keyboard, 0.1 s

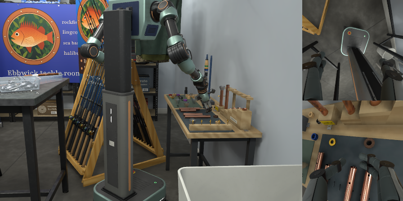R 380 439 1706, 30 86 41, 31 32 -90, 31, tips 0 -25 145, 12 23 146, -12 23 146. L -192 381 1950, 9 97 -20, 85 -19 -50, 126, tips 0 75 145, 12 -74 147, -12 -74 147. Base. Camera 496, 0 22 97, 100 -1 0

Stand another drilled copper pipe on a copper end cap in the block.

R> a7 r1 s6 k3 e1 j3
